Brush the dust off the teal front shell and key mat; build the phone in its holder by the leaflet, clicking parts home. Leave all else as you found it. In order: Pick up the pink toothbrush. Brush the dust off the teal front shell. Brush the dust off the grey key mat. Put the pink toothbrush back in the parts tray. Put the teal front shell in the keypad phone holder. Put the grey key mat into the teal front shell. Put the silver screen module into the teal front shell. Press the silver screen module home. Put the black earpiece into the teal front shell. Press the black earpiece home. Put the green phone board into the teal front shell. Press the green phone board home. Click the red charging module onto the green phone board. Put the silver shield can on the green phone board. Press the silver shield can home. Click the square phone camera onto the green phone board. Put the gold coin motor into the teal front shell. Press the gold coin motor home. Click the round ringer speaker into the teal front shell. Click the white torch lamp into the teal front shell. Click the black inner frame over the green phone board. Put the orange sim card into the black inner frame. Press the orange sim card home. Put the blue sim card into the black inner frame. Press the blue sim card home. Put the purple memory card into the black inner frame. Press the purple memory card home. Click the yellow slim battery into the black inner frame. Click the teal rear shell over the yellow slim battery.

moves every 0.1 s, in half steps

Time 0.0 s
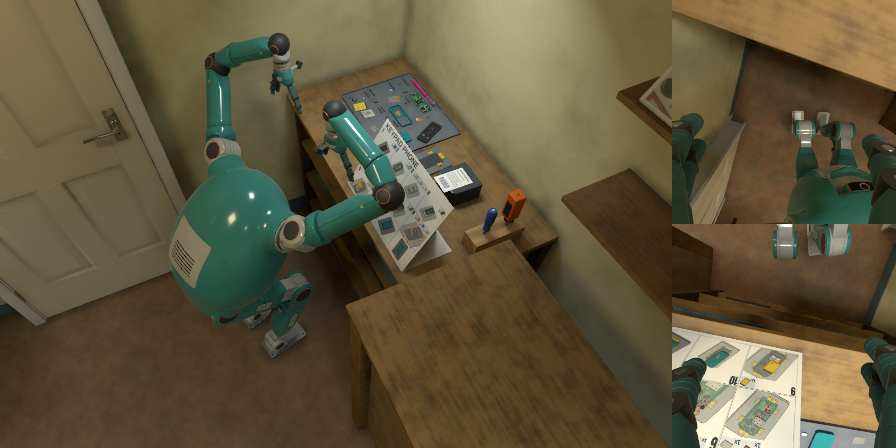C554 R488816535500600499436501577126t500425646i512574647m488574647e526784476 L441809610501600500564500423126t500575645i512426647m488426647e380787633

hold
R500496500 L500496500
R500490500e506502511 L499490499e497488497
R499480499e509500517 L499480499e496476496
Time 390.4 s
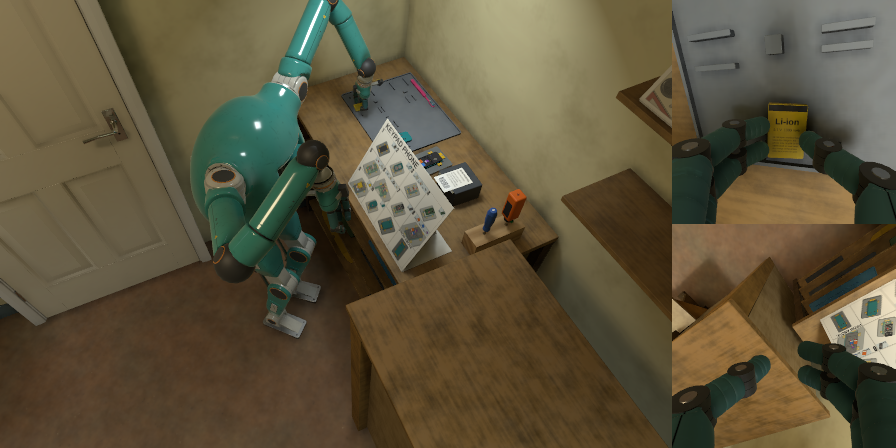C554 R493760435524597492513505599022t500480645i512519646m488519647e432744398 L512855654493596526529526408024t500521645i512480647m488480647e480734647

hold
hold
Lt500496500i500505500m500505500
Lt500495500m500506500
Li500505500
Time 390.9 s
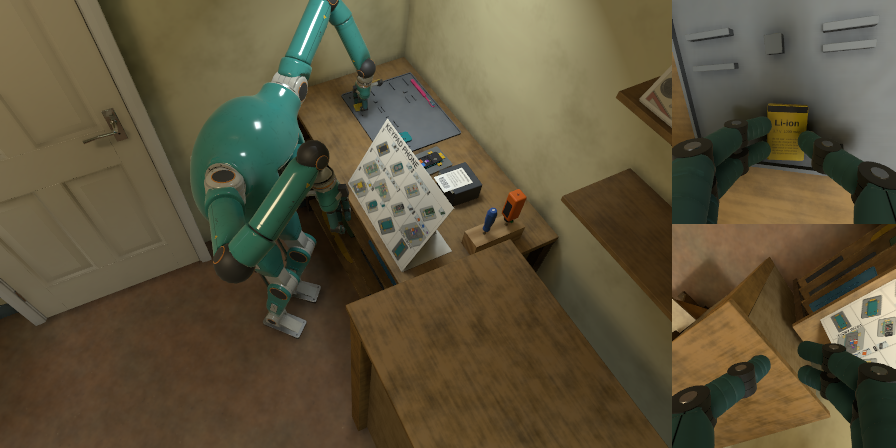C554 R493760435524597492513505599022t500480645i512519646m488519647e432744398 L512855654494596526529526408021t500520646i512482647m488482647e480734647

Lt500495500i500500499m500500499
Lt500495500
Lt500497499i500503499m500504499
Lt500495498i500506499m500507499
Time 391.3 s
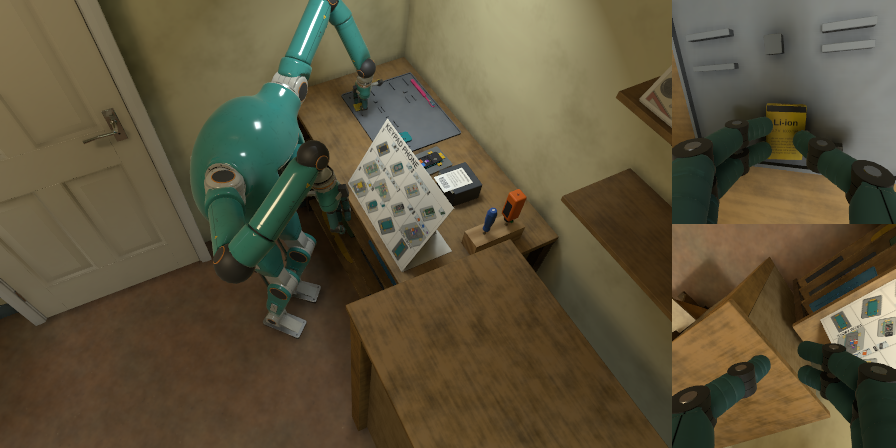C554 R493760434524597492513505599022t500480645i512519646m488519647e432744398 L512855654494596526529526408017t500516646i512483646m488482647e480734647

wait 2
L500504500
hold
L500500500
L500494500
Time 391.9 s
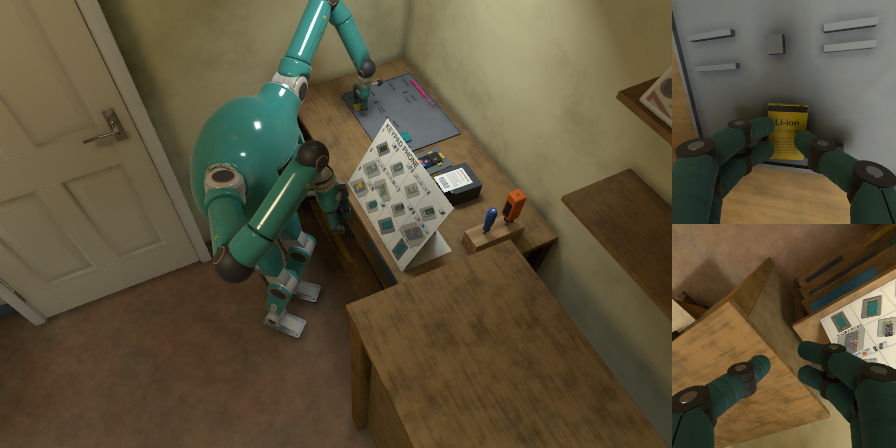C554 R493760435524597492513505599022t500480645i512519646m488519647e432744398 L512855654493596526529527408016t500517646i512484647m488484647e480734647

L500488500
L501482498
L501480498
L502480501
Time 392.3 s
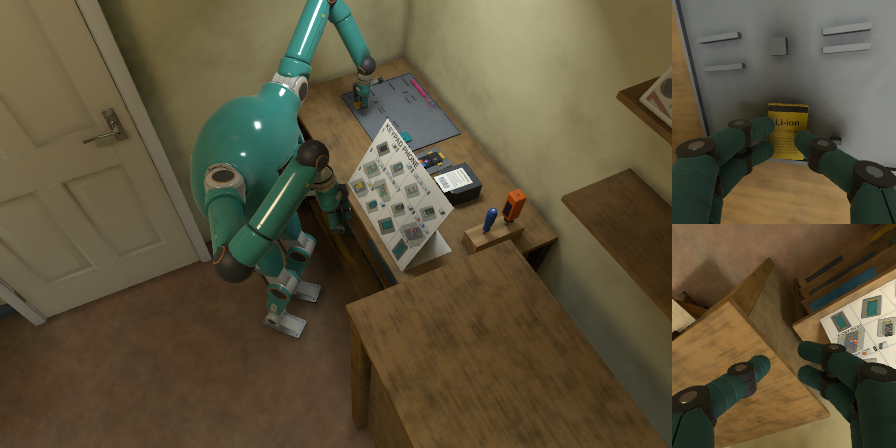C554 R493760435524597492513505599022t500480645i512519646m488519647e432744398 L512852654494596526529526408016t500517646i512484647m488484647e478731646

L500486500
L500490500
hold
hold
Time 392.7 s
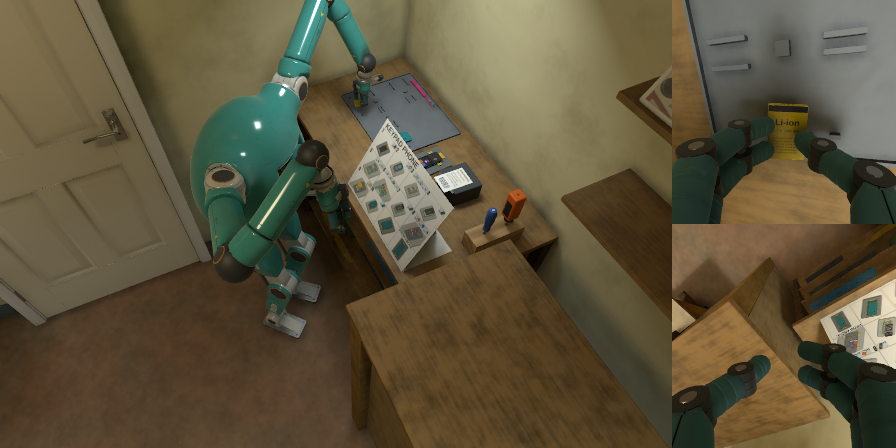C554 R493760435524597492513505599022t500480645i512519646m488519647e432744398 L512849654493596526529526408016t500517646i512484647m488484647e478729645

hold
L512484484
L526468464498498499500
L545472436494496499500
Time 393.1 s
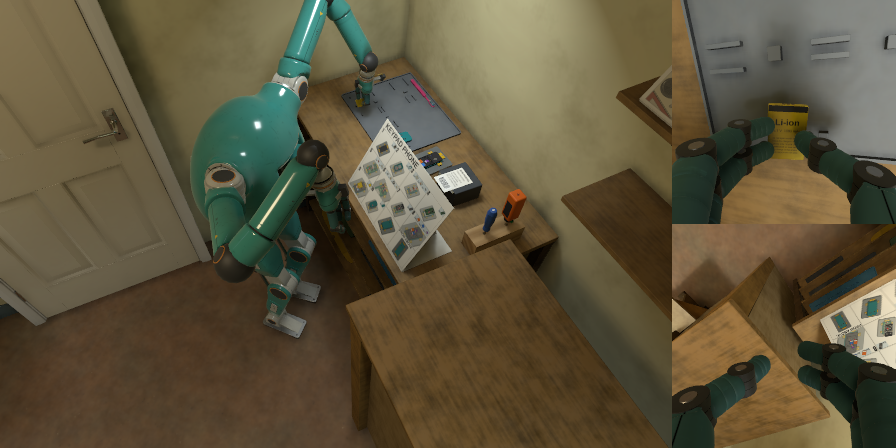C554 R493760435524597492513505599022t500480645i512519646m488519647e432744398 L515846650494597525530526408016t500517646i512484647m488484647e477728644

L562484411491494499500
L573496401489494498500
L573502401489492496500
L571502400489492496500
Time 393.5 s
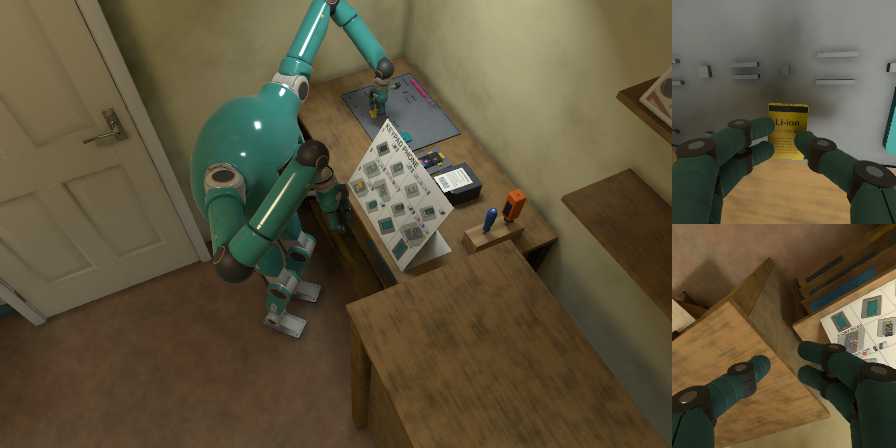C554 R493760435524597492513505599022t500480645i512519646m488519647e432744398 L529844630494598518534518408016t500517646i512484647m488484647e482740650

L572500399490494497500
L572502399490494497500
L571504400490492497500
L571502400490492497500e569606467
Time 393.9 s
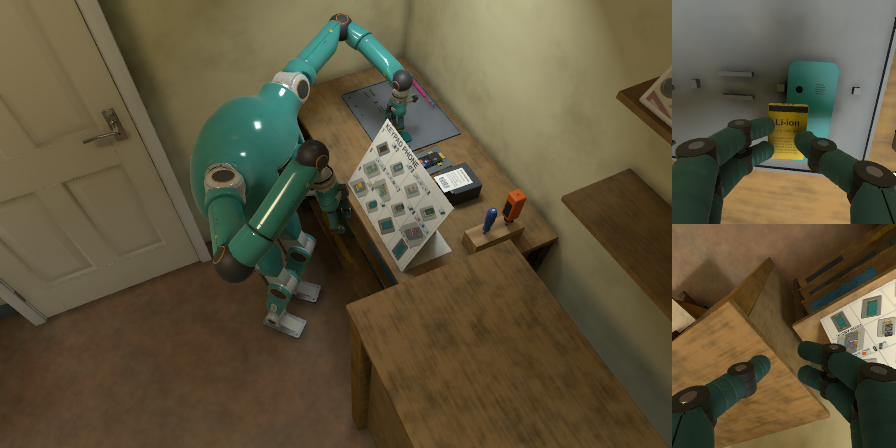C554 R493760435524597492513505599022t500480645i512519646m488519647e432744398 L545844608496599509540510409016t500517646i512484647m488484647e494769652

L570502398490494497500
L570502398489494498500
L568504401489494498500
L561508413492496498500
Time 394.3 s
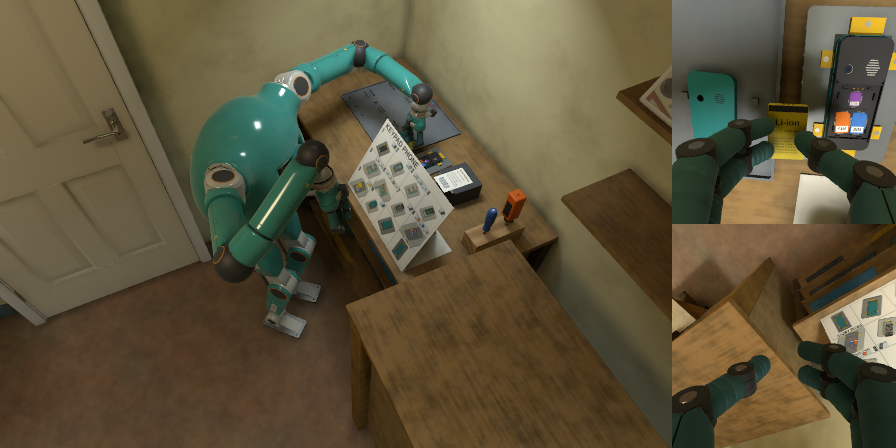C554 R493760435524597492513505599022t500480645i512519646m488519647e432744398 L560844585496600501544503410016t500517646i512484647m488484647e510785638

L549514429495498497500
L532520454
L517522475
L508516491
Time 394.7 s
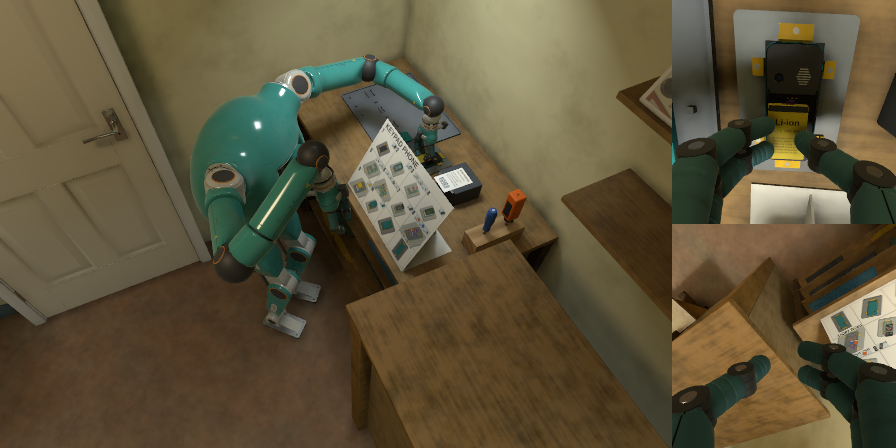C554 R493760435524597492513505599022t500480645i512519646m488519647e432744398 L568848574497600499545500411016t500517646i512484647m488484647e517791628

hold
hold
hold
hold
L498502499
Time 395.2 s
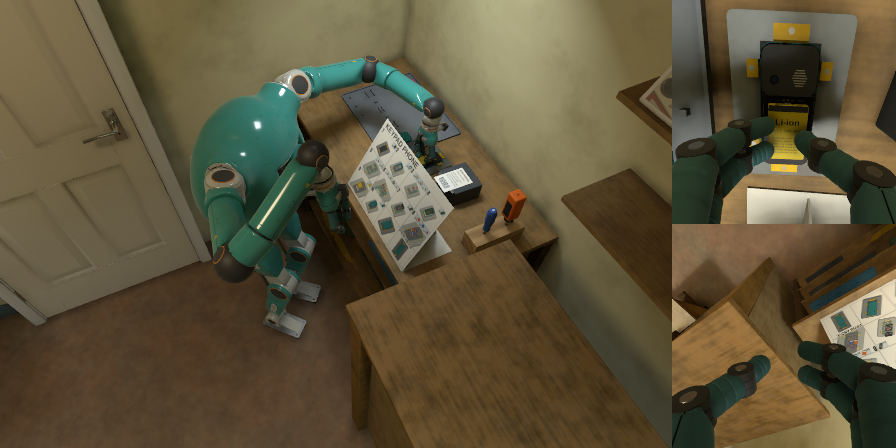C554 R493760435524597492513505599022t500480645i512519646m488519647e432744398 L568848574498600499545500411016t500517646i512484647m488484647e517792628

L498504499501498498500
L498508499
L500510500
L500508500
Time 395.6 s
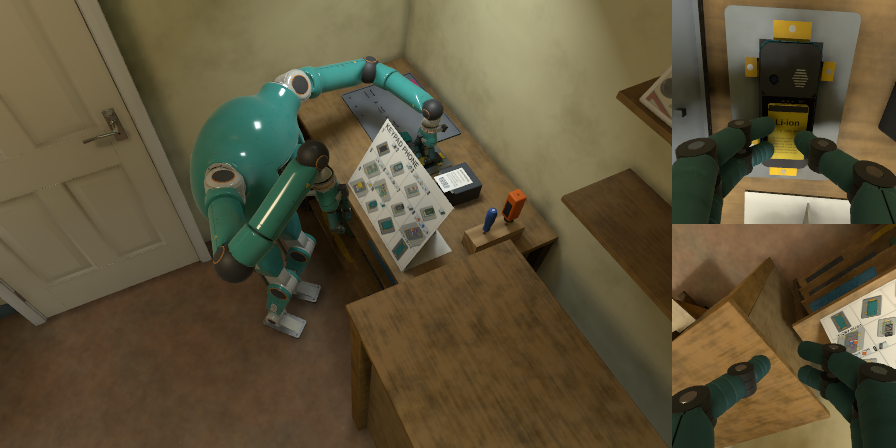C554 R493760435524597492513505599022t500480645i512519646m488519647e432744398 L568850574498600499546500411016t500517646i512484647m488484647e517792628

L500504500
L500504500
L500506500
hold
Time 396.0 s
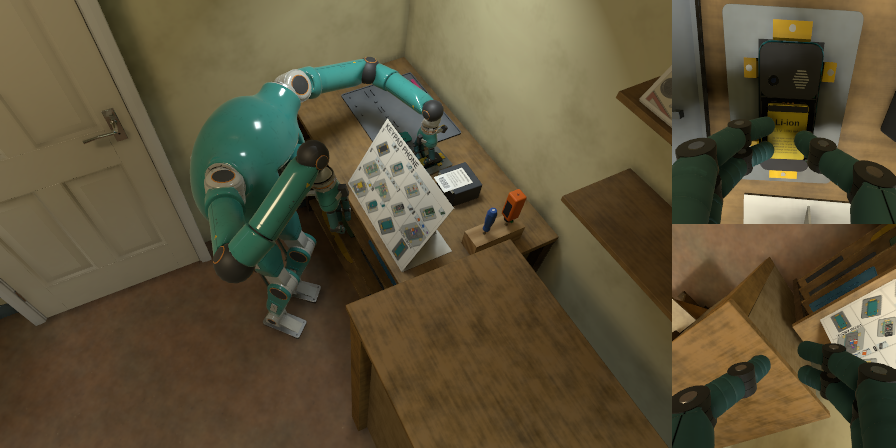C554 R493760435524597492513505599022t500480645i512519646m488519647e432744398 L568851574498600499546500411016t500517646i512484647m488484647e517793628

L500504500
L500508500
L497512501
L497516501
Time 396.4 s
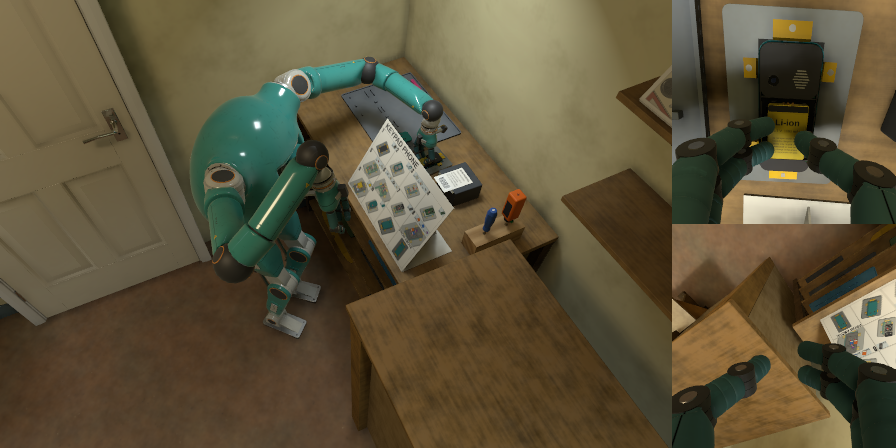C554 R492760435524597492513505599022t500480645i512519646m488519647e431744398 L568851574499600499546500411016t500517646i512484647m488484647e517793628

L500518500
L500520500
L500520500
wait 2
L498514499
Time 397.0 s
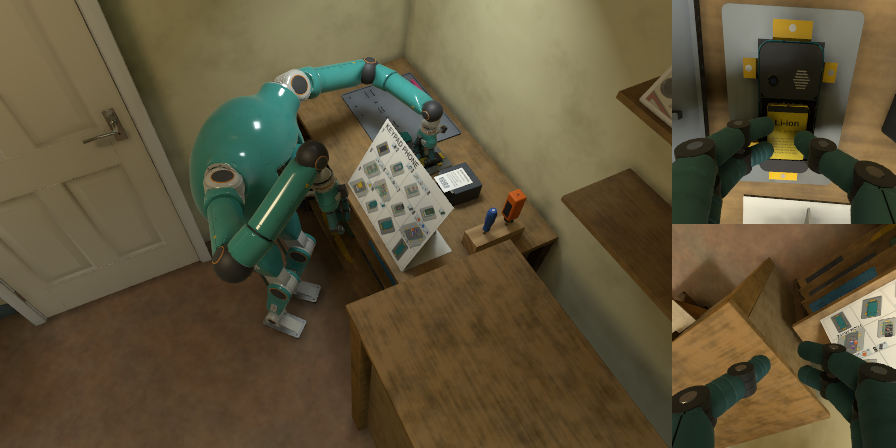C554 R492760435524597492513505599022t500480645i512519646m488519647e432744398 L568851574499600499546500411016t500517645i512484647m488484647e517793627

L498508499
L500504500
L500500500t500495498
Lt500496499i500504499m500504499
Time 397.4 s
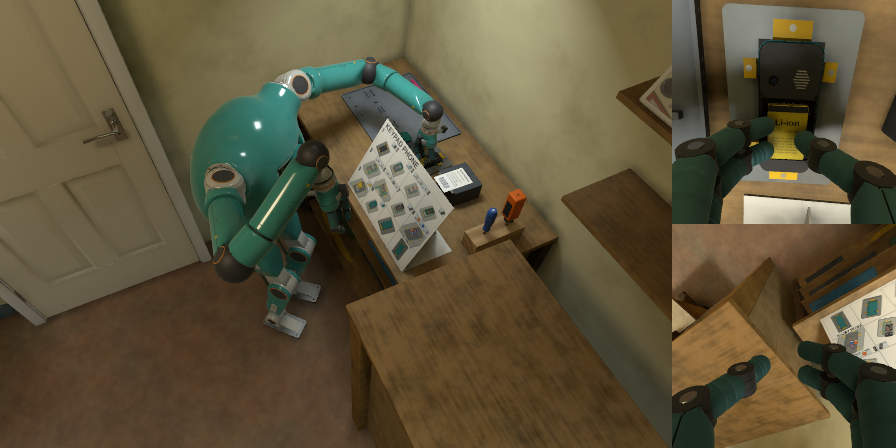C554 R493760435524597492513505599022t500480645i512519646m488519647e432744398 L568851574498600499546500411016t500517646i512484647m488484647e517793628

L498498499t500499499i500501499m500501499
L498490499t500501500i500499500m500498499
L497480498i500498500
L483476490
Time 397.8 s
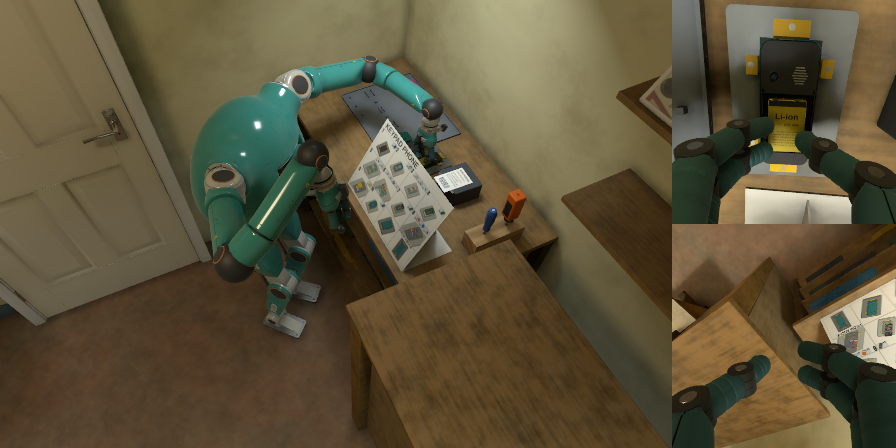C554 R493760435524597492513505599022t500480645i512519646m488519647e432744398 L567848573498600499546500411018t500518645i512483647m488483646e517792628

L471482483
L473492484
L480496486
hold
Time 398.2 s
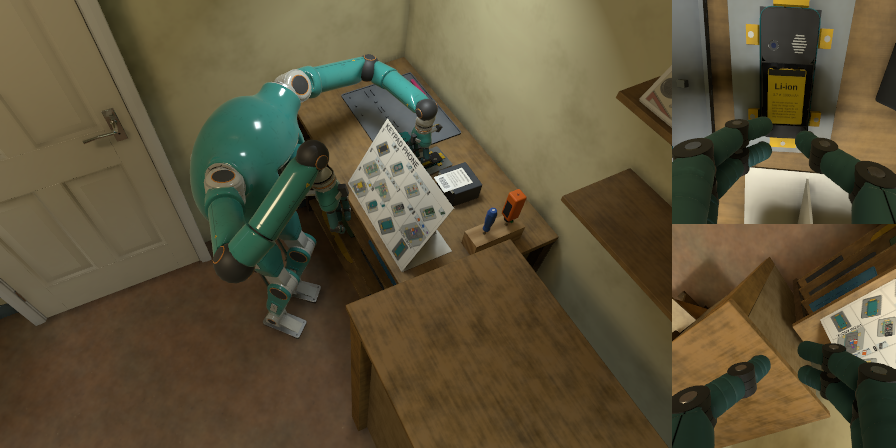C554 R493760435524597492513505599022t500480645i512519646m488519647e432744398 L562846570499600499546500411019t500518646i512482647m488482646e516791629

L497500498
hold
hold
L493488516t500505500i500496500m500496500
L484476535500502500500t500512500i500489500m500489500
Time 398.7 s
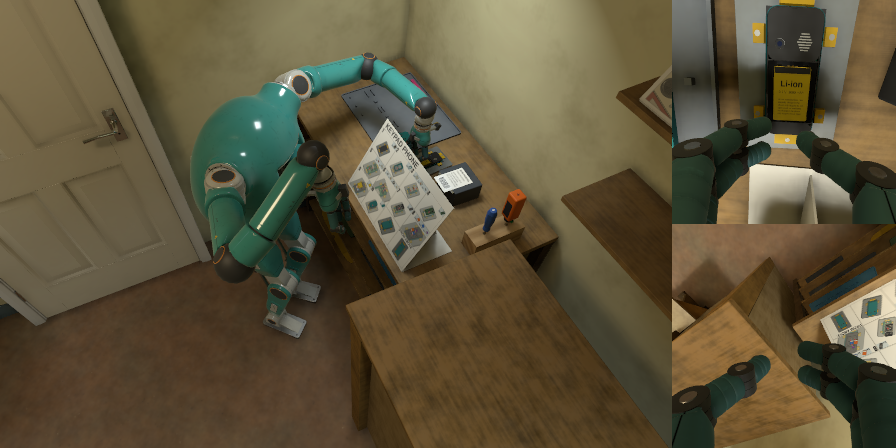C554 R493760435524597492513505599022t500480645i512519646m488519647e432744398 L561844572499600499546500411022t500520646i512481647m488481646e516790630

L472480563501506498500
L463490585501506498500i500492500
L457498595500506500500m500496500
L457502595500508500500
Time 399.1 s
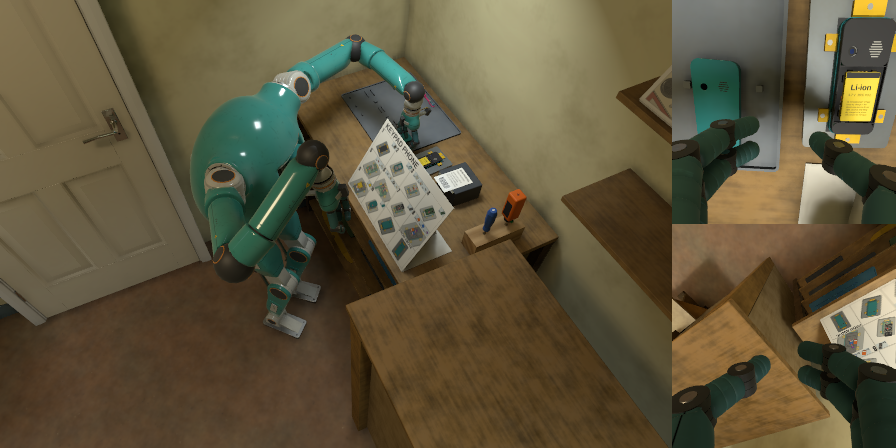C554 R493760435524597492513505599022t500480645i512519646m488519647e431744398 L553843591500600500542500409041t500530646i512471647m488472646e505781644

L458508594500508500500
L459512588500506500500
L469520563
L484524535500502500500
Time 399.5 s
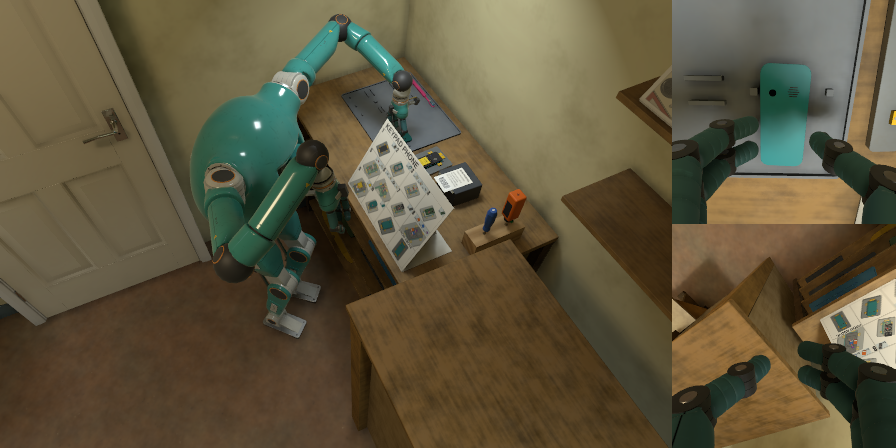C554 R492760435524597492513505599022t500480645i512519646m488519647e431744398 L545846606500600500538500407042t500530646i512471647m488471646e492766653

L494516515
hold
L500502500
hold
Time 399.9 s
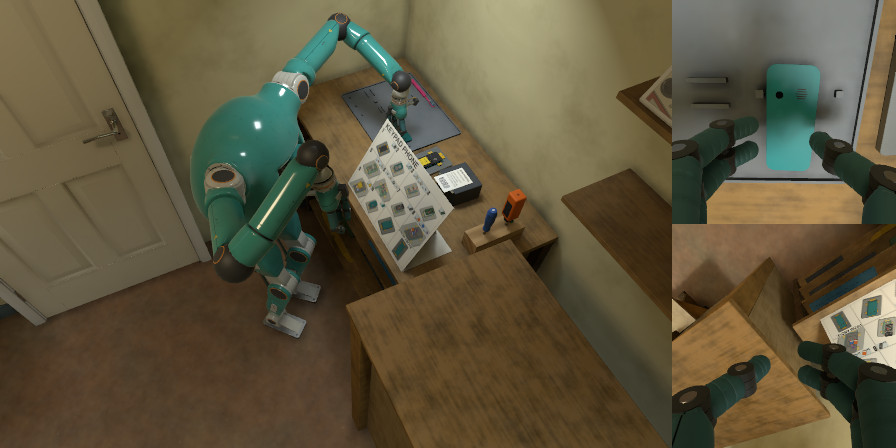C554 R493760435524597492513505599022t500480645i512519646m488519647e432744398 L545848608500600500537500407042t500530646i512471647m488471646e491765653

hold
L501506498
L500512496
L500518496
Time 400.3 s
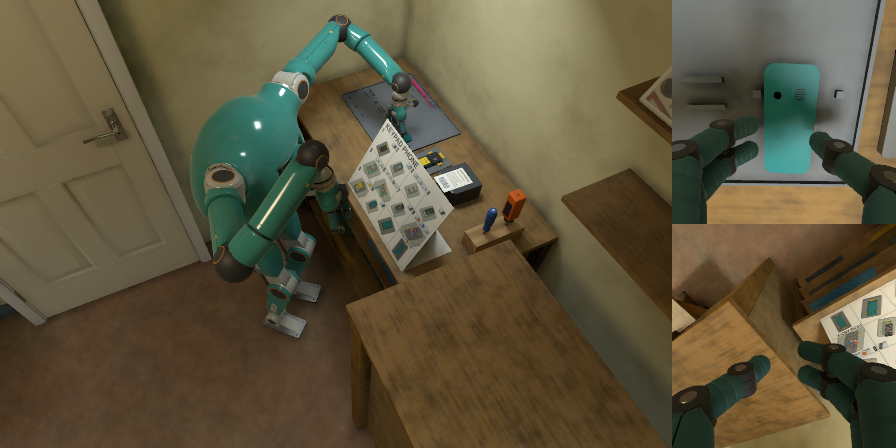C554 R493760435524597492513505599022t500480645i512519646m488519647e432744398 L545849607500600500537500407042t500530646i512471647m488471646e491767653

L500520496500498500500
L500524496
L499524497
L498518499
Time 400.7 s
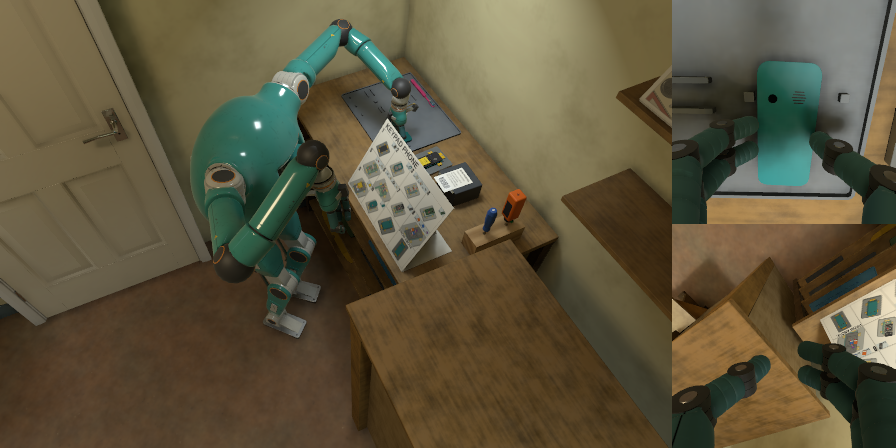C554 R493760435524597492513505599022t500480645i512519646m488519647e432744398 L545854606500600500538500408042t500530646i512471647m488471646e492771653

L500512500
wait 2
Lt500496500i500505500m500504500
Lt500495500
Li500502500m500505500
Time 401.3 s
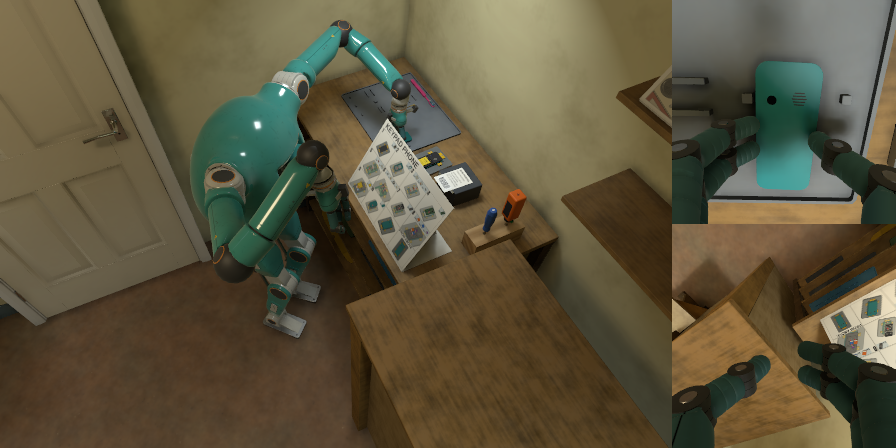C554 R493760435524597492513505599022t500480645i512519646m488519647e432744398 L545855606500600500538500408039t500529646i512472647m488473646e492772653

Lt500495500i500500499m500505500
Lt500495500m500505500
Lt500495500m500505500
Lt500494500m500505500
Lt500497500m500501500
Lt500496499i500502500m500503499
Lt500494497i500504499m500505498
hold
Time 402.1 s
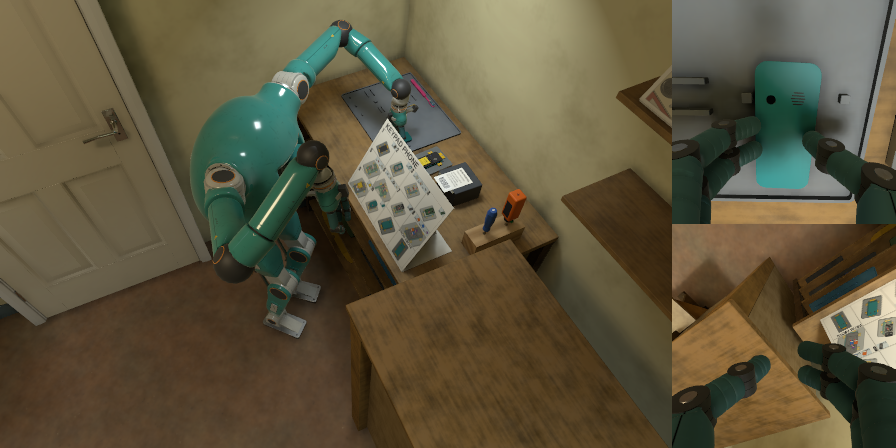C554 R493760435524597492513505599022t500480645i512519646m488519647e432744398 L545855606500600500538500408033t500524646i512474646m488474647e492772653

Lt500494498
Li500502500
L499500502
L499494502
L499486502
L500482500
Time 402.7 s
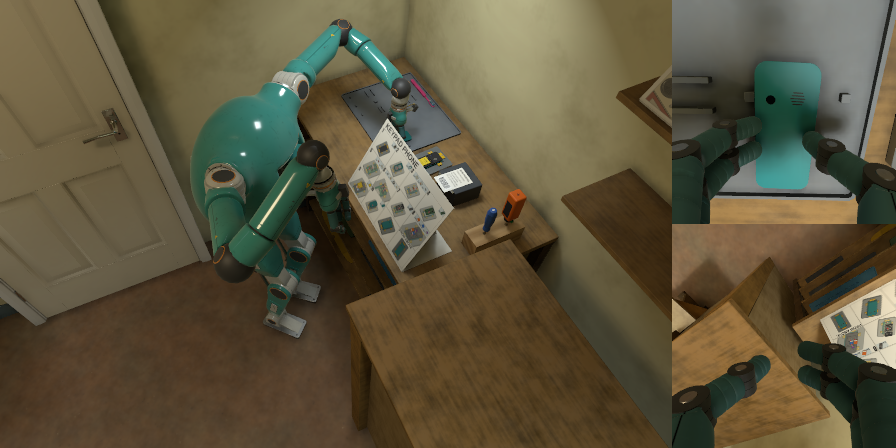C554 R493760435524597492513505599022t500480645i512519646m488519647e432744398 L545853606500600500538500408033t500524645i512474646m488474647e492770653

L500480500
L501480498
L503486499
L502492501
